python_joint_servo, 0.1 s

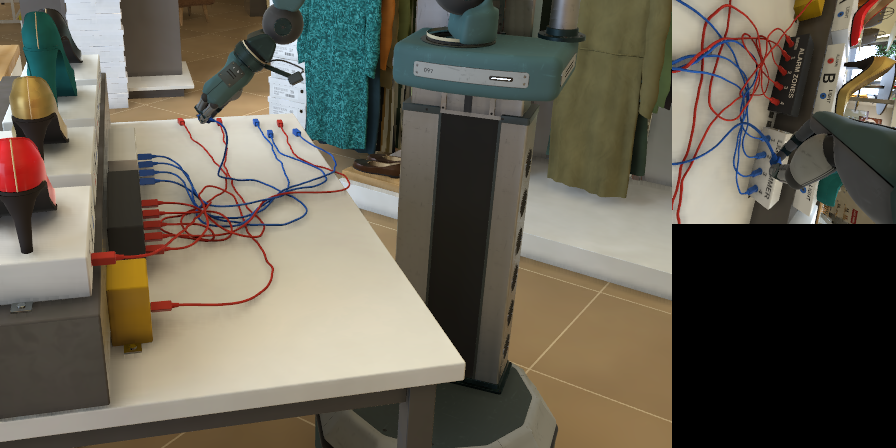R joints 64 33 135 -33 -68, 241 -438 161, -33 -61 -72, 94 -25 -21, 1, tips 15 35 124, 16 57 126, 7 45 63. Torso joints 699. Base. Camera 1583 372 628, -85 -34 -41, -38 93 2
arm.servo_j([1.124, 0.582, 2.354, -0.584, -1.192])
arm.gripper.move(0.001)
arm.move_thumb(0.015, 0.035, 0.124)
arm.move_index(0.016, 0.057, 0.126)
arm.move_middle(0.007, 0.045, 0.063)
torso.move(0.699)
base.move(0.000, 0.000, 0.000)

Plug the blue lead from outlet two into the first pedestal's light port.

arm.servo_j([0.997, 0.571, 2.342, -0.538, -1.211])
arm.gripper.move(0.000)
arm.move_thumb(0.017, 0.051, 0.118)
arm.move_index(0.019, 0.041, 0.119)
